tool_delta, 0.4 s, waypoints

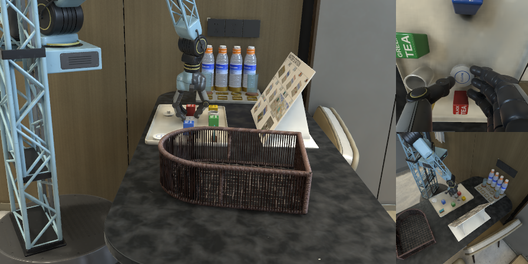R -19 485 1614, -2 99 12, -100 -2 2, 35, tips 0 -27 175, 30 25 178, 0 31 179, -30 23 177. Base. Camera 523, 1 33 94, 100 -2 0

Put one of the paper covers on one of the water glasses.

R499501497500500501485t500507498i500497499m500494498r500500500 B500500500
